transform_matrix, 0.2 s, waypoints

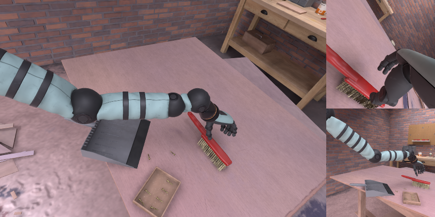R 712 -279 940, 9 -29 -95, 100 0 9, 56, tips 15 11 124, 24 83 126, 5 82 125, -14 82 122, -35 82 109. Base. Camera 219 -515 1536, 44 53 -72, 85 -51 15
matrix: 0.021 0.996 0.085 0.712 0.956 0.005 -0.292 -0.279 -0.291 0.088 -0.953 0.940; gripper: 0.056; thumb: 0.015 0.011 0.124; index: 0.024 0.083 0.126; middle: 0.005 0.082 0.125; ring: -0.014 0.082 0.122; little: -0.035 0.082 0.109
base: 0.000 0.000 0.000

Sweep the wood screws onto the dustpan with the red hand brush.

matrix: 0.022 0.996 0.085 0.711 0.957 0.003 -0.290 -0.277 -0.289 0.088 -0.953 0.928; gripper: 0.051; thumb: 0.015 0.015 0.124; index: 0.024 0.080 0.126; middle: 0.005 0.079 0.125; ring: -0.014 0.079 0.122; little: -0.034 0.079 0.109
